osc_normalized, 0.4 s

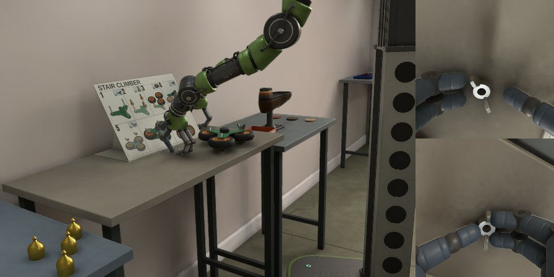R 631 -239 4, 0 0 -100, -99 -14 0, 8, tips 0 -13 130, 12 13 131, -12 11 131. L 604 160 4, 0 0 -100, 90 -44 0, 36, tips 0 27 130, 12 -26 131, -12 -26 131. Base. Camera 179 1483 398, 23 -94 -24, -97 -22 -4

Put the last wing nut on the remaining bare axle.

[0.000, 0.000, -0.003, 0.000, 0.000, 0.000, 1.00, 0.000, 0.024, -0.010, 0.000, -0.013, -0.005, 0.000, 0.002, -0.004, 0.000, 0.000, 0.000, 0.000, 0.000, 0.000, 0.42, 0.000, 0.000, 0.000, 0.000, 0.000, 0.000, 0.000, 0.000, 0.000, 0.000, 0.000, 0.000]
